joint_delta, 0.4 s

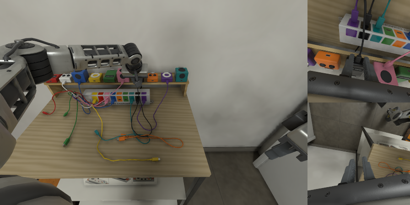R joints 84 54 -79 122 87 -87 16, 392 -167 194, 11 14 -98, -78 63 0, 19. L joints 85 48 -96 77 62 -64 63, 611 357 126, 45 22 -87, -43 90 1, 24. Torso joints 466. Base. Head 25 42. Camera 116 35 506, 67 31 -67, 42 -91 0

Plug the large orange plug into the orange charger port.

L522526509565497452531500 B500500500
